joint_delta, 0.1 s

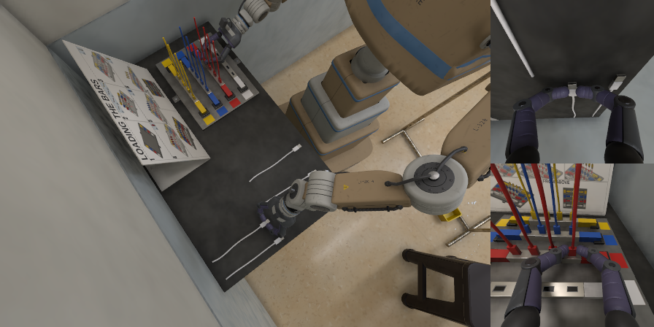R joints -4 15 -8 95 -6 -21 105, 505 -274 47, 90 16 -41, 17 -98 0, 9, tips 0 -13 145, 0 13 146. L joints 78 27 -116 62 -38 -17 48, 562 327 6, 45 9 -89, -19 98 0, 8, tips 0 13 129, 0 -12 130. Torso joints 533. Base. Camera 629 321 860, -11 -22 -97, -91 42 0

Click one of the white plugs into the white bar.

R497503503506496496503507t500495500i500505500 L533525514557462485516492t500495498i500507497 B500500500
